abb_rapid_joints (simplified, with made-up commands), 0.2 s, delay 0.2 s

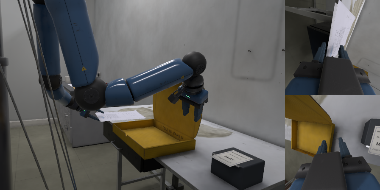R joints 17 7 107 28 -96 -24, 534 -243 900, 38 38 -84, 32 -91 -26, 40. L joints 66 -1 69 68 -66 -12, 405 477 729, 88 -11 -47, 46 -6 88, 44. Torso joints 684. Base. Camera -4 -827 1087, 48 86 -15, 88 -48 4
T_ROB_R: MoveAbsJ [16.8,6.9,107.3,28.3,-96.3,-24.4], v10, fine, tool0;
T_ROB_R: g_MoveTo 40.0;
T_ROB_L: MoveAbsJ [65.6,-0.7,69.1,68.1,-65.5,-12.4], v10, fine, tool0;
T_ROB_L: g_MoveTo 43.9;
Set_torso [684.0];
Set_base [0.0,0.0,0.0];

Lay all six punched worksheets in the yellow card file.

T_ROB_L: MoveAbsJ [65.6,-0.7,69.2,68.0,-65.6,-12.3], v10, fine, tool0;
T_ROB_L: g_MoveTo 18.9;
Set_base [-0.1,0.0,0.0];
